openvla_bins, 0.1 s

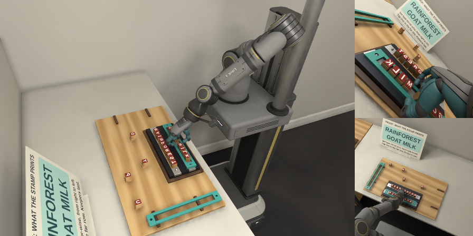R 2 98 1013, -5 77 64, -92 22 -33, 20, tips 14 16 91, 14 61 92, 5 37 56. Base. Camera 754, 5 -77 -63

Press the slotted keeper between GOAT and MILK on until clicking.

128 123 125 128 128 128 76 128 128 128 128 128 128 128 128 128 128 128 128
